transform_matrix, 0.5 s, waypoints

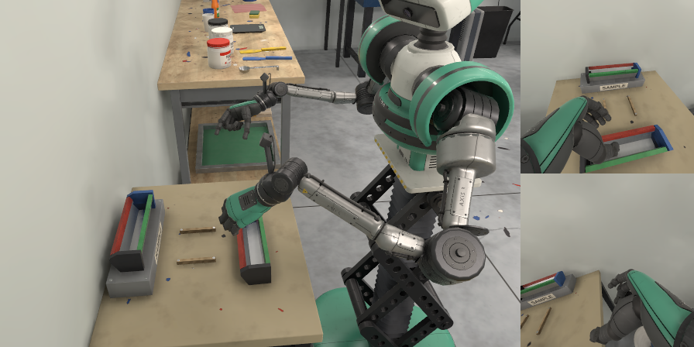R 491 -274 141, 34 75 -56, 91 -42 -1, 57, tips 14 -2 125, 15 95 126, 6 44 74, -10 40 66, -22 39 59. L 474 169 161, -8 -57 -82, -98 -13 18, 41, tips 15 -19 124, 21 -75 126, 4 -74 125, -12 -75 121, -28 -77 109. Base. Camera 498 999 813, -7 -84 -55, -100 9 -2
right matrix: 0.239 0.909 0.342 0.491 0.507 -0.417 0.754 -0.274 0.828 -0.007 -0.560 0.141; gripper: 0.057; thumb: 0.014 -0.002 0.125; index: 0.015 0.095 0.126; middle: 0.006 0.044 0.074; ring: -0.010 0.040 0.066; little: -0.022 0.039 0.059
left matrix: 0.206 -0.975 -0.078 0.474 -0.814 -0.127 -0.566 0.169 0.542 0.180 -0.821 0.161; gripper: 0.041; thumb: 0.015 -0.019 0.124; index: 0.021 -0.075 0.126; middle: 0.004 -0.074 0.125; ring: -0.012 -0.075 0.121; little: -0.028 -0.077 0.109
base: 0.000 0.000 0.000

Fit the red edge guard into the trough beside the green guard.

right matrix: 0.239 0.909 0.342 0.490 0.508 -0.417 0.754 -0.274 0.828 -0.006 -0.561 0.141; thumb: 0.015 -0.002 0.125; ring: -0.010 0.041 0.066; little: -0.021 0.039 0.060
left matrix: 0.248 -0.947 0.203 0.456 -0.623 -0.316 -0.716 0.238 0.742 0.051 -0.668 0.189; thumb: 0.015 -0.018 0.124; index: 0.021 -0.074 0.125
